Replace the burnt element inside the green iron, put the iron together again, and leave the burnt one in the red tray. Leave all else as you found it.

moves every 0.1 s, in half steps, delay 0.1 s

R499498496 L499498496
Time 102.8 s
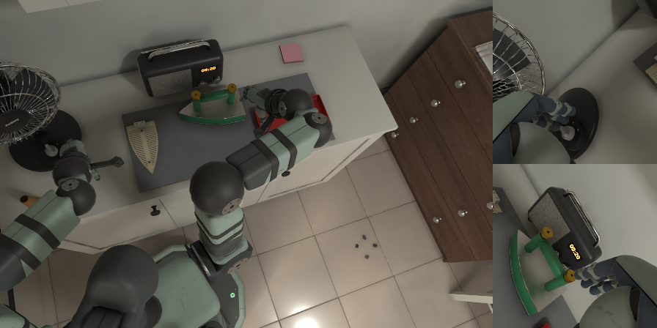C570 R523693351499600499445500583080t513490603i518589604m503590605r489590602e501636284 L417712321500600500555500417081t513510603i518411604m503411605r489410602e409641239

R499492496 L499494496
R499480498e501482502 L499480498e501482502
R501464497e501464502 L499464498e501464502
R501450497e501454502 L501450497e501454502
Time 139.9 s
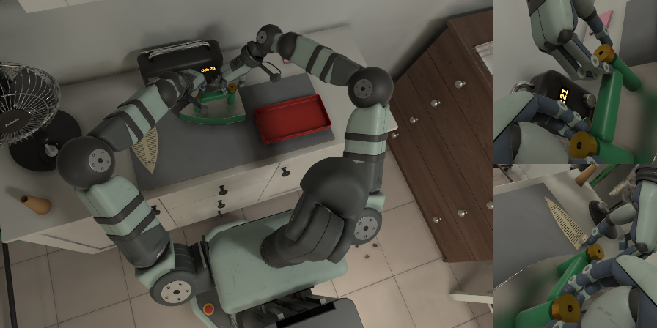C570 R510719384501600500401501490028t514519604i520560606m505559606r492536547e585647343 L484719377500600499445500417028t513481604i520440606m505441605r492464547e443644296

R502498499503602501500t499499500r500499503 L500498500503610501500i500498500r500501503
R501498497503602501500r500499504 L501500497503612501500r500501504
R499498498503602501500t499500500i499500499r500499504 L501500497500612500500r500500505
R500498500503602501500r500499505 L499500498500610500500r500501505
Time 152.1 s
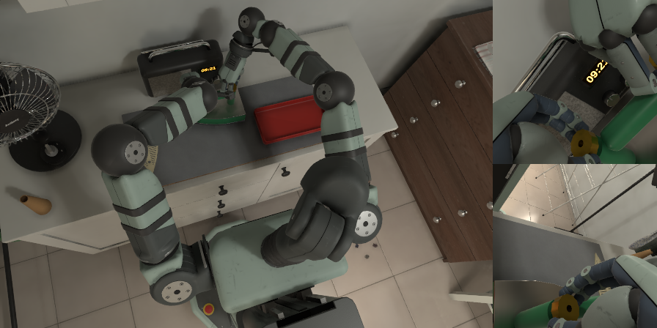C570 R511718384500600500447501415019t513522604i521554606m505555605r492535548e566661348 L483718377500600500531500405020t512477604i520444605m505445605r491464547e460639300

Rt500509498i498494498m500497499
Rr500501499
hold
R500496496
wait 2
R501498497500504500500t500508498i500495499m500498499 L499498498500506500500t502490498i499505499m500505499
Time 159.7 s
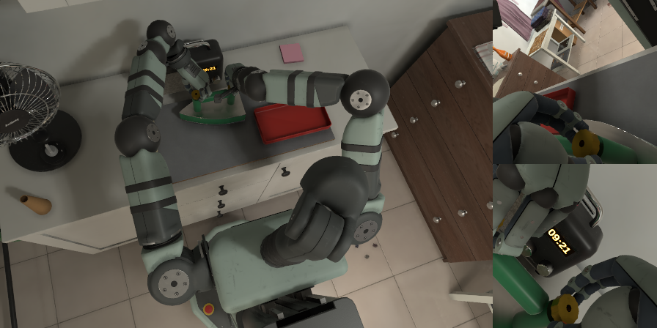C570 R510718384501600500465500594022t513521604i520556605m505556605r492533555e576637334 L484718377500600500409500542021t512477604i520444605m505444605r491466554e457661315

R503498497500402500500t500508498i499497499m500496499r500500497 L502496495500394500500t502492498i499504499m500503499r500500498
R501500497499396498500t499508498i500496499 L502496495500390500500t503491498i499505499m500504499r500500498e435456437
R501500497497394499500r500500498 L500496496500388500500t504488497r500500498
R501498497498396501500r500500498 L500496496500390500500t504486496i499505498m500505498r500500498
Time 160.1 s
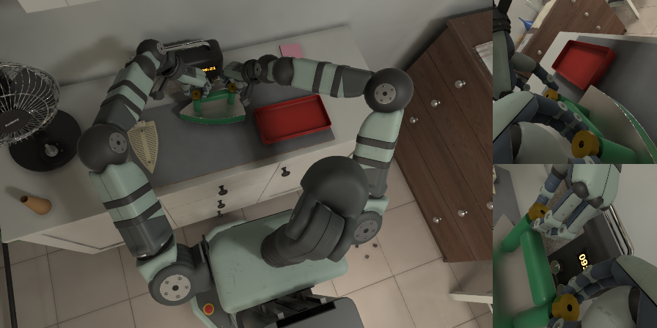C570 R511718384501600500412501548021t514522604i520557605m505555605r492533552e588643339 L484718377500600500406500467021t511478604i520444605m505445605r491466551e443650301

R501498497500396500500r500500498 L501496497500390500500i499506498r500499498
R501498497500396500500 L503496497500390500500r500499498
R501500497500396500500r500500498 L503498497500388500500r500499498
R501498497497396499500t499509498i499495499m500495498r500501498 L503498497500388500500e557472515
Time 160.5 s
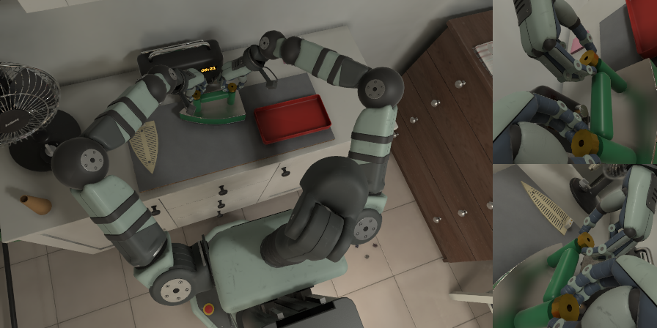C570 R510718384501600501403501475021t513522604i520556605m505555605r492533550e581650344 L483718377500600500459500409020t512477604i520443605m505444605r491465549e444643296

R500498496497396499500t499510497 L501498497500388500500
R500498496499404498500t498509498 L501498497500396500500t503488497r500499499
R500498496500438500500t498508498i499496499r500501499 L501498497500432500500
R501498497500476500500t498510497i499495498
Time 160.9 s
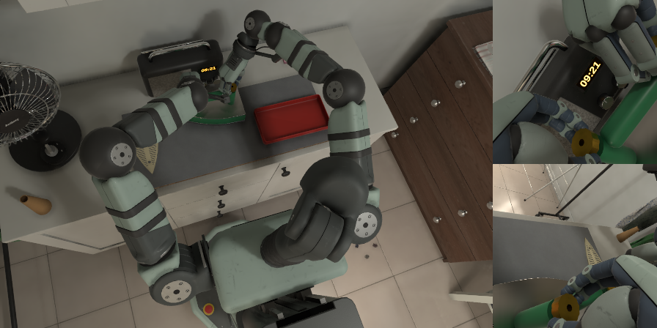C570 R510718384501600501443501418020t513522604i520556605m505555605r492534548e566660348 L483718377500600500533500405020t513477604i520443605m505445605r491465548e460639301

Rt499508498i499496499m500496499 L501498497500496500500
Rr500501499 Lt502492498i499505499m500503499
Rt499506499i500497499m500497499 Lt501494499i499504500m500502500
R501498497500506500500t500502500i500499500m500499500 L502498499500506500500t500498500i500501500m500501500
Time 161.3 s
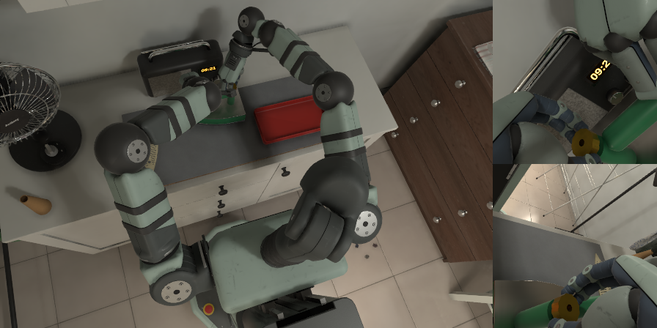C570 R511718384500600501447501415021t513522604i520556605m506555605r492536547e566661348 L483718377500600500537500407021t513477604i520443605m505445605r491464547e461639301

R501498497500518500500t500499500i500500499m500500499r500499501 L502498499500518500500t500500499i500500499m500500499
R501498497500550500500i500501500m500501500 L501498497500552500500t501500500
R501498497502582499500t500499500 L501498497500588500500t501500500i500499500m500499500
R502498495502600499500i500501500m500501500 L501496497502606499500t500501500i500499500m500499500
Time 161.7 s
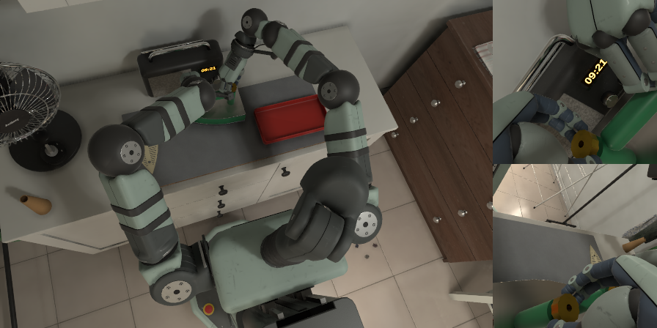C570 R511718385501600500427501431024t513521604i520558605m506557605r492535548e574654346 L483718377500600499512499401023t513479604i520443605m505444604r491464547e451640298

R500498496501602502500t500497500i500503500m500502500e577460482 L501498497502610499500t499502499i500497500m500497500
R502500499501602502500t500498500i500502500 L499498498502612499500t499503500m500497500
R503500501503602501500 L500500500502612499500t500502500i500499500m500497500
R500498500503602501500t500499500m500502500r500499503 L500500500503610501500r500501502
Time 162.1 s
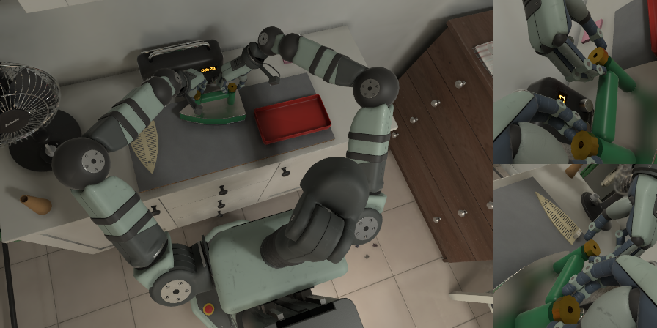C570 R511718384501600500400501499028t513519604i520560605m506559605r492535548e588646342 L484718377500600500437500423028t513481604i520440605m505441605r491464547e441647297

R499498498503602501500i500501500r500499505 L501500497503612501500t500501500i500500501r500501504
R501498497503602501500e474474478 L503500497500610500500i500499500r500502505
R501498497503602501500r500500504 L501500497500610500500i500499500r500501505
R499496498503602501500r500500503 L501500497500610500500r500501504
